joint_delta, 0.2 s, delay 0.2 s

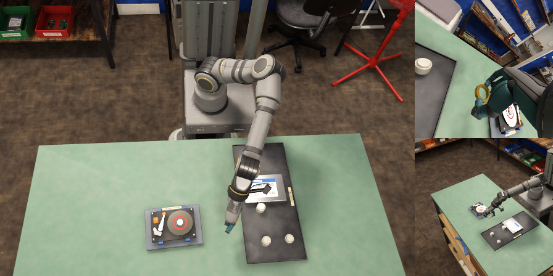R joints -61 49 -71 97 43 34 10, 578 40 85, 0 0 -100, 89 -46 0, 19, tips 14 17 91, 14 60 91, 5 38 53. Torso joints 520. Base. Camera 899 -90 1190, -50 5 -87, 5 100 3

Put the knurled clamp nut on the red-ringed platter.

R676401582546528428292485t500503499i501495499m500500500 B500500500
